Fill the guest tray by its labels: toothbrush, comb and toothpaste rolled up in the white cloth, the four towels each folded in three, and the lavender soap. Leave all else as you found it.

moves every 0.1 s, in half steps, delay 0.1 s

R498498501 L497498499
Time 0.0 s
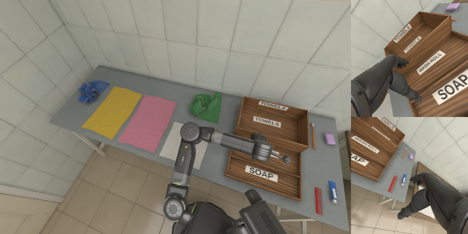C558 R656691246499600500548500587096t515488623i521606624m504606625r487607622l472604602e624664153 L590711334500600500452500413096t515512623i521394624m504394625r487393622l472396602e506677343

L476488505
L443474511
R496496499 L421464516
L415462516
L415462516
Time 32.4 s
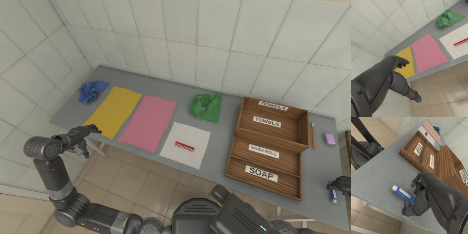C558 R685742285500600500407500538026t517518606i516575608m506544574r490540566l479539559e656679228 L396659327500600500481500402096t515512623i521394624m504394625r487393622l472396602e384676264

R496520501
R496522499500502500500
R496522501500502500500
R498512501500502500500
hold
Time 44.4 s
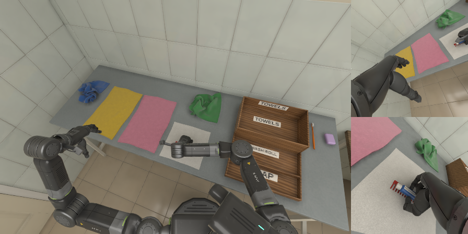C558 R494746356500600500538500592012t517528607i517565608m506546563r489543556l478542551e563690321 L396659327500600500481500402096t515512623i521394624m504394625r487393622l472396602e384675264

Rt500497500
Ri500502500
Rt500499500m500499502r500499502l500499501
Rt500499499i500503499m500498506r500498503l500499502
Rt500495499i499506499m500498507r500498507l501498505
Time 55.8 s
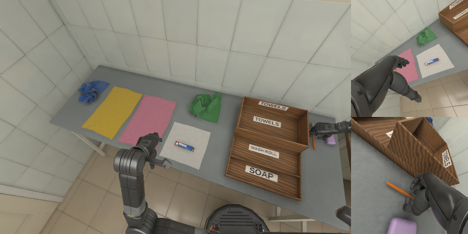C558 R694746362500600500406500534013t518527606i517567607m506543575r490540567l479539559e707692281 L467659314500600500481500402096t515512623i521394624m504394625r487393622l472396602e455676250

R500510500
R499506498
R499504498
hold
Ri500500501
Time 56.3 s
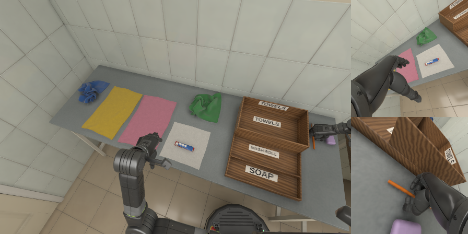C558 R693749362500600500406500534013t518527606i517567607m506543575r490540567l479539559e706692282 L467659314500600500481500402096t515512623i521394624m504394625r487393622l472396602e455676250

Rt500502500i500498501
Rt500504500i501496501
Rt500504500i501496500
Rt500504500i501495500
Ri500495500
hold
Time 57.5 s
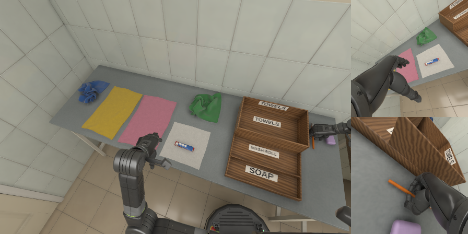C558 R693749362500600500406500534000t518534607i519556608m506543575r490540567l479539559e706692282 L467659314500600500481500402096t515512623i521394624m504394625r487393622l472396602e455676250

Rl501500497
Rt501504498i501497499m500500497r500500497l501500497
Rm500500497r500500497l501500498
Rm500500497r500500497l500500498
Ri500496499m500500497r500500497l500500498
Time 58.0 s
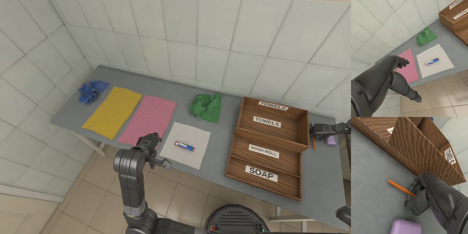C558 R693749362500600500406500534000t518535606i519556607m506543571r490540563l479539556e706692282 L467659314500600500481500402096t515512623i521394624m504394625r487393622l472396602e455676250

R501500497t500503499m500500497r500500497l500500498
R501494497
R502488499m500500497r500501498l500501498
R500482500
R500482500
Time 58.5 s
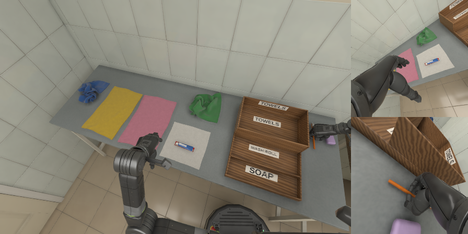C558 R693748362500600500406500534000t518535606i519556608m506544566r490540559l479540553e707692281 L467659314500600500481500402096t515512623i521394624m504394625r487393622l472396602e455676250

R501482497m500501499r499501499l500501499
R501482497
R499482498
R499482498
R499482498
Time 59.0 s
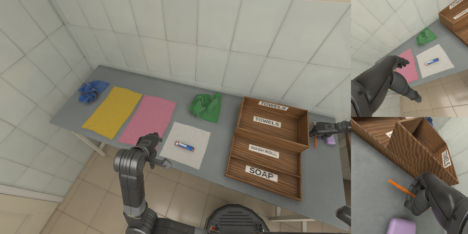C558 R693743362500600500406500534000t518535606i519556608m506544564r490541558l478541552e707690281 L467659314500600500481500402096t515512623i521394624m504394625r487393622l472396602e455676250

R500484500
R502490499
hold
hold
R499498498
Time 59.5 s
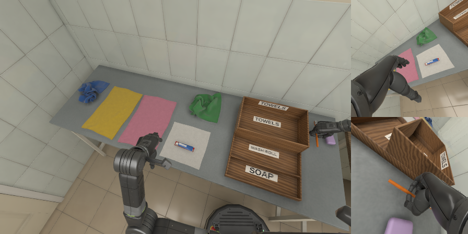C558 R693741362500600500406500534000t518535606i519556608m506544564r490541557l478541552e708689281 L467659314500600500481500402096t515512623i521394624m504394625r487393622l472396602e455676250

hold
R499494498
R501474496
R501450491
R503440489
R501438489
R501438489e509468495
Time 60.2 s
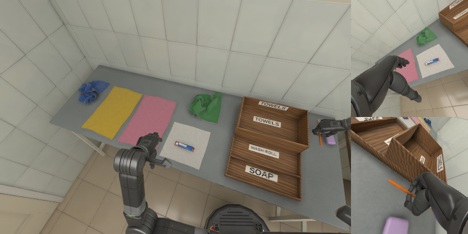C558 R694733361500600500406500534000t518535606i519556608m506544564r490541557l478541552e709686280 L467659314500600500481500402096t515512623i521394624m504394625r487393622l472396602e455676250

R501440491
R501440491
R501440491
R501438491
R495444489
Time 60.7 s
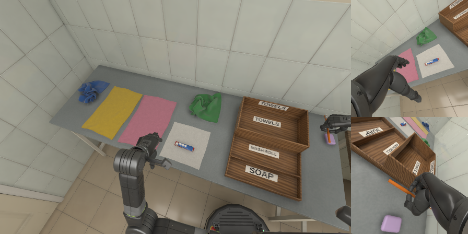C558 R694717359500600500406500534000t518535606i519556608m506544564r490541557l478541552e711679278 L467659314500600500481500402096t515512623i521394624m504394625r487393622l472396602e455676250

R465464490498512501500
R432484490498524501500
R415494489500530500500
R412494487503530501500e518496476
R412496487501530502500
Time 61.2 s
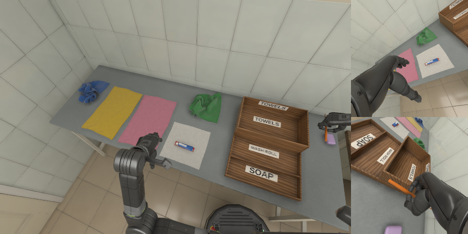C558 R680709356501600500413501550000t518535606i519556608m506544564r490541557l478541552e715677272 L467659314500600500481500402096t515512623i521394624m504394625r487393622l472396602e455676250

R414496487501530502500
R415498489501530502500
R415496489501530502500
R413496489500530500500
R413496489500530500500e482480524
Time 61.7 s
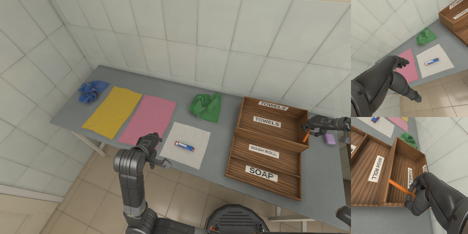C558 R659708353500600500428500570000t518535606i519556608m506544564r490541557l478541552e715676272 L467659314500600500481500402096t515512623i521394624m504394625r487393622l472396602e455676250

R415496489501530502500
R413494489501532502500
R415498489500532500500
R415496489500530500500t500503499i501496497r500501500
R415496489501530502500
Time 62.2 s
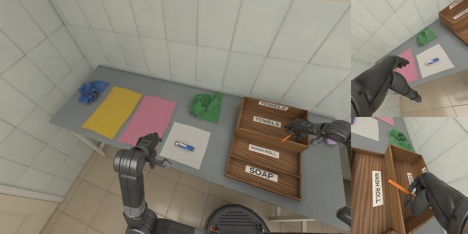C558 R633708350500600500453500588000t518535606i519556608m506544564r490541557l478541552e706672284 L467659314500600500481500402096t515512623i521394624m504394625r487393622l472396602e455675250

R415496489501530502500
R415496489500530500500e433476554
R415496489500532500500e421474556
R415496489500532500500e416480553
R415496489500530500500e410482549
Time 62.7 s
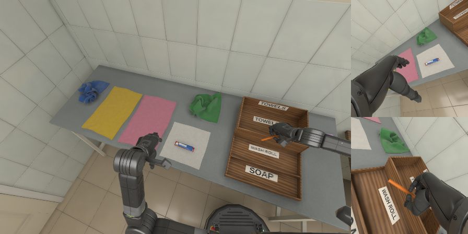C558 R610707348500600500480500598001t518534606i519556608m506544564r490542558l478541552e687667298 L467659314500600500481500402096t515512623i521394624m504394625r487393622l472396602e455676250

R417496488500530500500e404478542
R423496488500528500500
R451496492500518500500
R484498497
hold
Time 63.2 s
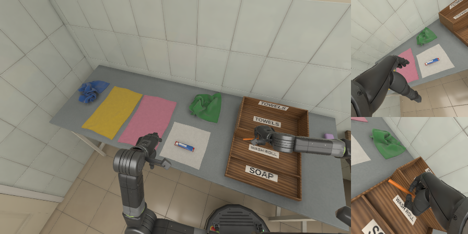C558 R591707345501600500501500600001t518534606i519556608m506544564r490542558l478541552e670663305 L467660314500600500481500402096t515512623i521394624m504394625r487393622l472396602e455675249

R506498498501500502500
hold
hold
hold
B500503499
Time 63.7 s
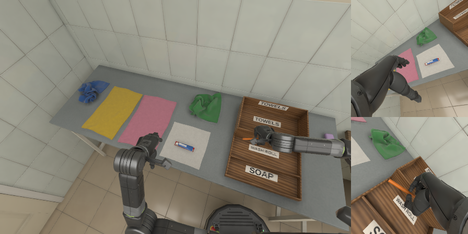C558 R591707346500600500502500600001t518534606i519556608m506544564r490542558l478541552e670663305 L467659314500600500481500402096t515512623i521394624m504394625r487393622l472396602e455675250

B499508497
B499514495
B498520493
B497526492
B497531490
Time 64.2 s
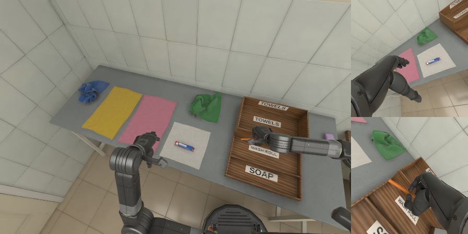C558 R587707345500600500503500600001t518534606i519556608m506544564r490542558l478541552e663663303 L462659315500600500479500402096t515512623i521394624m504394625r487393622l472396602e447675251

B497536488
B497540486
B496544485
B496548484
B496552483
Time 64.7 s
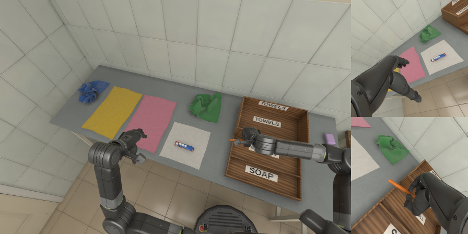C558 R573707344500600500508500600001t518534606i519556608m506544564r490542558l478541552e649663299 L447659320500600500475500403096t515512623i521394624m504394625r487393622l472396602e431675256

B495555482
B495558480
B495559480
B495561479
B495562479
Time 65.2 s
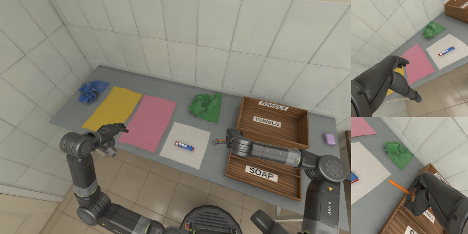C558 R549707343500600500515500599001t518534606i519556608m506544564r490542558l478541552e618663292 L421659329500600500467500406096t515512623i521394624m504394625r487393622l472396602e398675269

B495563479
B495562480
B495562479
B495560480
B495559480
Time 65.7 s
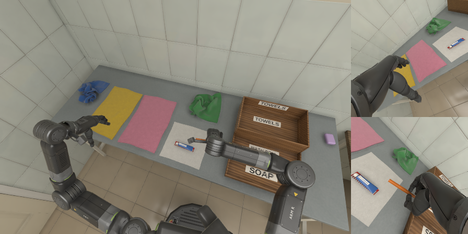C558 R527707345500600500522500597001t518534606i519556608m506544564r490542558l478541552e596663289 L399660340500600500460500408096t515512623i521394624m504394625r487393622l472396602e374675280

B496555481
B496553482
B496550483
B496546484
B496541486
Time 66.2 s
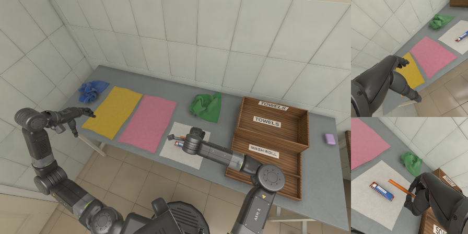C558 R505707348500600500530500595001t518534606i519556608m506544564r490542558l478541552e567663287 L376659353500600500453500412096t515512623i521394624m504394625r487393622l472396602e345675296

B497537488
B497533489
B498527491
B498521493
B498516495
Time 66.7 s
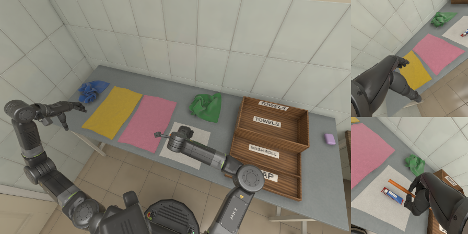C558 R493707350500600500534500594001t518534606i519556608m506544564r490542558l478541552e554663286 L364659360500600500450500413096t515512623i521394624m504394625r487393622l472396602e333675304

B499510496
hold
hold
hold
hold
